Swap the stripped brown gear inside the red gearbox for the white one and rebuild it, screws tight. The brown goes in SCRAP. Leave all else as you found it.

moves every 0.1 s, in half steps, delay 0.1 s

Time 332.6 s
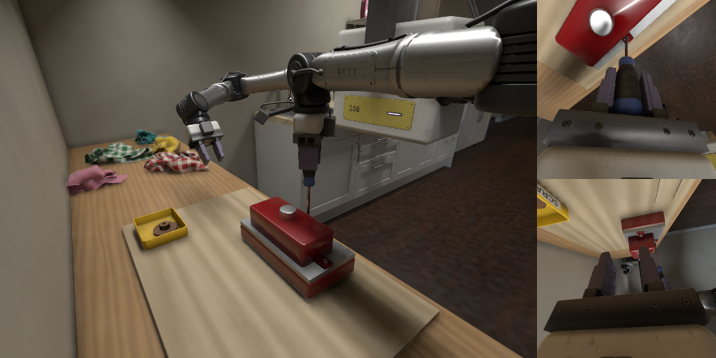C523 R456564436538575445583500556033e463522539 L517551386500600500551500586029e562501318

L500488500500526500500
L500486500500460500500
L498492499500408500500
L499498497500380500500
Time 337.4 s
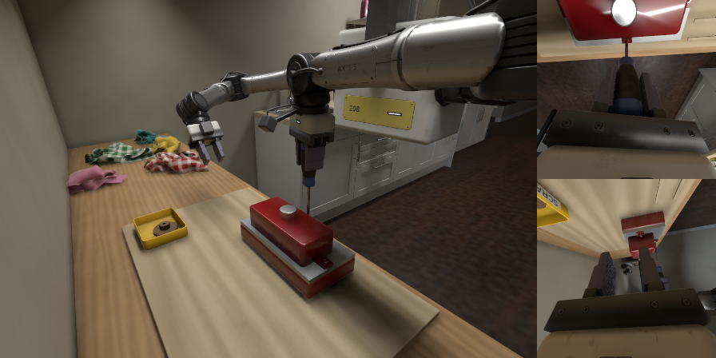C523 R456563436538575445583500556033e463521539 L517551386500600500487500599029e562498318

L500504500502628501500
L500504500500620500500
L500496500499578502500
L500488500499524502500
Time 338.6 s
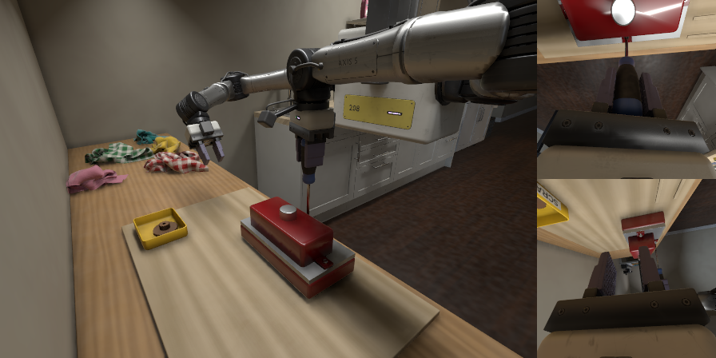C523 R456564436538575445583500556033e463522539 L517549386500600500449500586029e562494318

L500498500500374500500e502486501
L500500500500374500500
L502500501500376500500e501482503
L503500499500376500500
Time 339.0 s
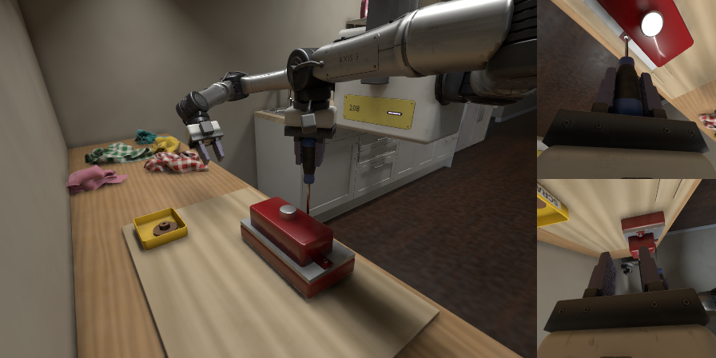C523 R456563436538575445583500556033e463521539 L517549386500600500401500515029e563492319

L500498500500376500500
L500500500500374500500e500486504
L500500500500374500500
L500500500500376500500e503478504
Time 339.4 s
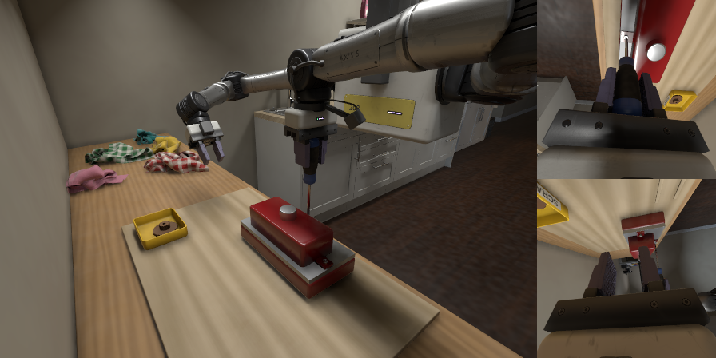C523 R456564436538575445583500556033e463522539 L517549386500600500426500433029e563489319

L500500500500376500500
L500498500500376500500
L501498503502374501500e502482505
L501500503502374501500
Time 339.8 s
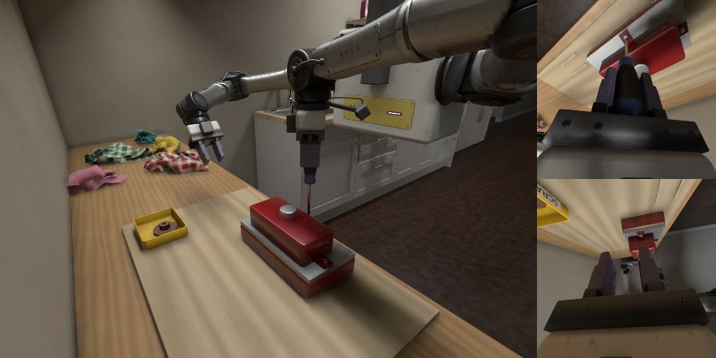C523 R456564436538575445583500556033e463522539 L517549386500600500504500400029e563485321

L500502500500376500500
L498504499500384500500e499484506
L498510499500424500500
L500514500500468500500
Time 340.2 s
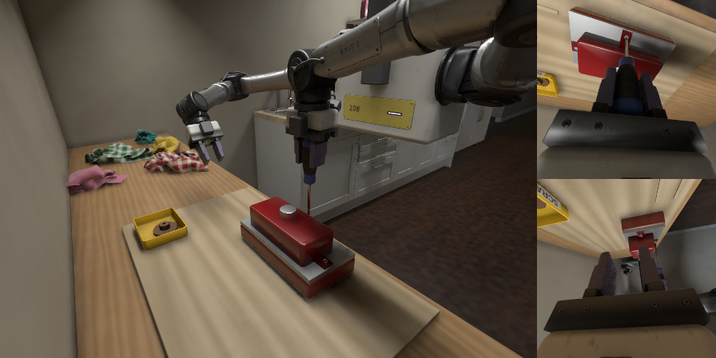C523 R456563436538575445583500556033e463522539 L517550386500600500577500436029e563482322

hold
L500504500
hold
hold
L500506500500540500500
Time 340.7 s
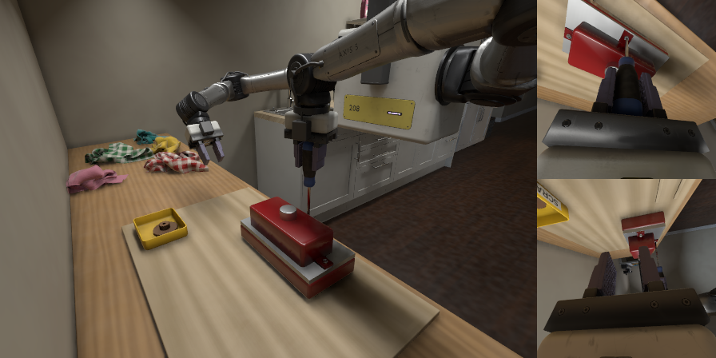C523 R456564436538575445583500556033e463522539 L517551386500600500581500441029e562482322

L500506500500578500500
L500506500500598500500e498518495
L503506499500600500500
L503506499500600500500e500512496
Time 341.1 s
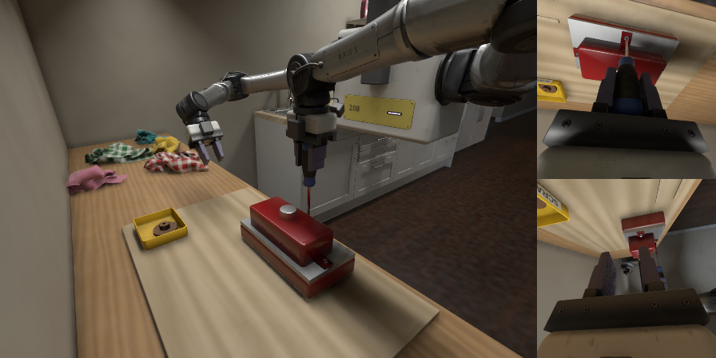C523 R456563436538575445583500556033e463521539 L517551386500600500541500409029e562485321

L501506498500598500500
L501506498500580500500
L501506498500560500500
L500506500499548502500
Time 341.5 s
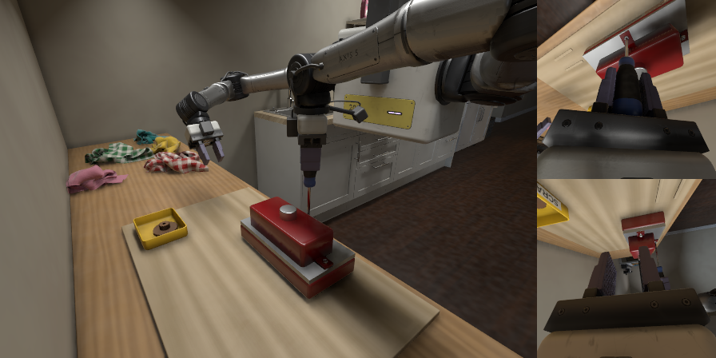C523 R456564436538575445583500556033e463521539 L517551386500600501482501402029e563487320

L500506500499546502500
L500506500500548500500
L500506500500548500500e500502500
L500506500499546502500
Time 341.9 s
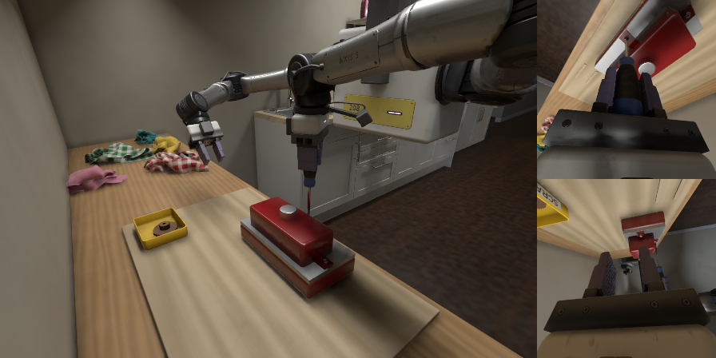C523 R456564436538575445583500556033e463521539 L517551386500600501452501412029e562488320

L502506501499546502500
L500506500499546502500
L500506500500546500500
L501506498500546500500
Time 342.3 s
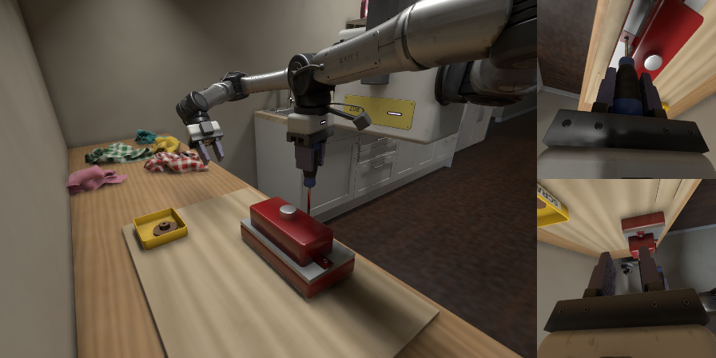C523 R456564436538575445583500556033e463522539 L517551386500600500427500431029e562489320

L501506498499548502500
L500506500499548502500
L500506500497548501500
L500506500498548499500e498500499
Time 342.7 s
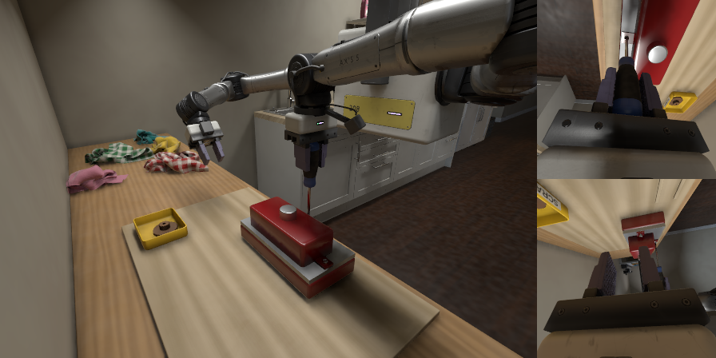C523 R456564436538575445583500556033e463522539 L517551386500600501410500457029e562491319

L500506500499548502500
L501506498499548502500
L500506500499546502500
L498506499499538502500
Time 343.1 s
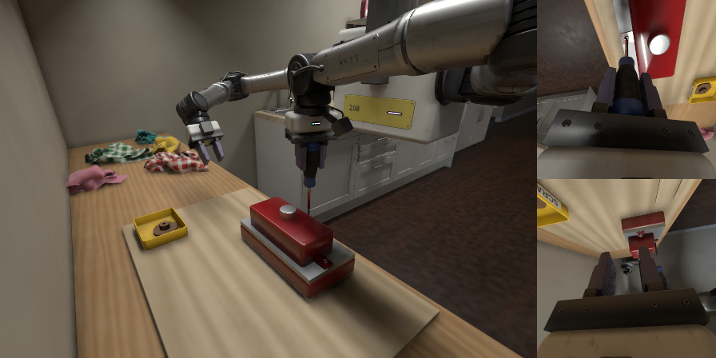C523 R456564436538575445583500556033e463521539 L517551386500600501401500487029e563491319

L498506499499526502500
L500500500500496500500
hold
hold
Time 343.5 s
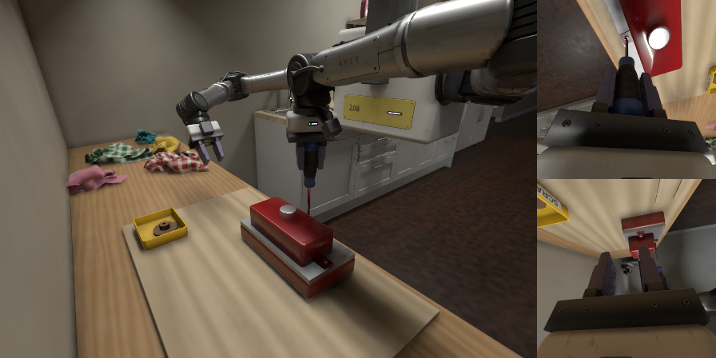C523 R456564436538575445583500556033e463522539 L517551386500600501400500494029e563491319

hold
hold
L500488500
L500478500500498500500
L499476502500486500500
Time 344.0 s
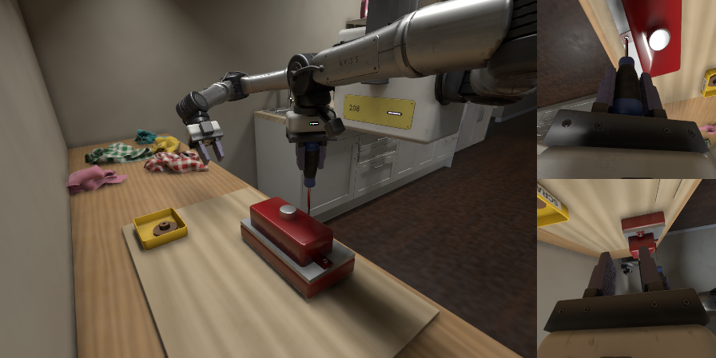C523 R456563436538575445583500556033e463521539 L517550386500600501400500493029e563490319

L497482505500468500500
L491482516500440500500
L485482526500416500500e478470524
L478488540500400500500e464468537
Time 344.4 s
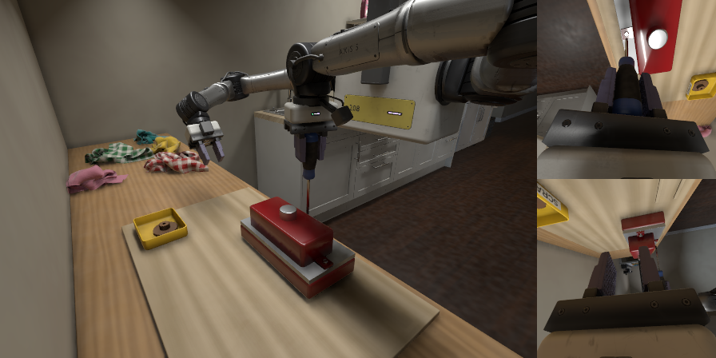C523 R456564436538575445583500556033e463521539 L516546388500600501407500464029e561486321

L475494550500392500500e454472546
L472500555501388498500e452476549
L471498557500386500500e453474552
L469500556500386500500e457474554
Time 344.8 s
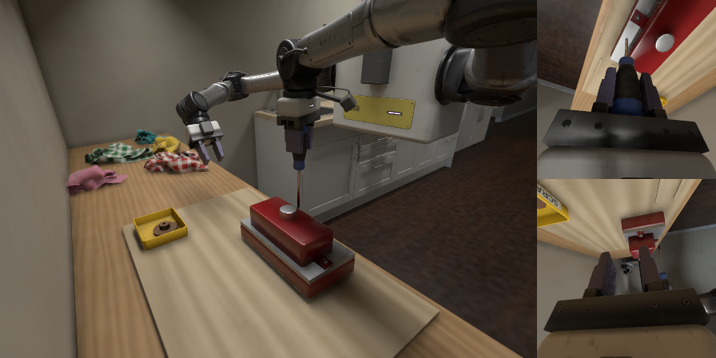C523 R456564436538575445583500556033e463521539 L511545398500600501458501409029e551481331

L470500554500388500500e460472556
L470500550500388500500
L468498542500388500500
L465500522500388500500
